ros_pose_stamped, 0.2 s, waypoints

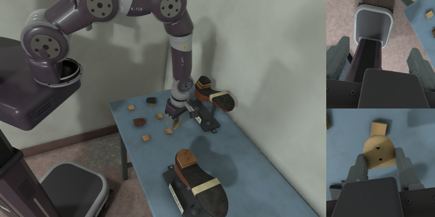R 284 -502 81, 0 0 -100, 91 -41 0, 45. L 349 -34 372, 0 0 -100, 0 -100 0, 94. Base. Camera -311 -615 730, 70 20 -69, 36 -93 9
right_pose: {position: {x: 0.2839, y: -0.5015, z: 0.0807}, orientation: {x: 0.841, y: 0.541, z: 0.000, w: 0.001}}
right_gripper: {position: 0.0454}
left_pose: {position: {x: 0.3493, y: -0.0341, z: 0.3720}, orientation: {x: -1.000, y: 0.000, z: 0.001, w: 0.001}}
left_gripper: {position: 0.0940}
base: {forward: 0.0000, left: 0.0000, turn_left: 0.000}

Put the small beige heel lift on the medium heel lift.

right_pose: {position: {x: 0.2541, y: -0.5156, z: 0.1315}, orientation: {x: 0.859, y: 0.512, z: 0.002, w: -0.005}}
right_gripper: {position: 0.0340}
left_pose: {position: {x: 0.3490, y: -0.0342, z: 0.3721}, orientation: {x: -1.000, y: 0.000, z: 0.000, w: 0.001}}
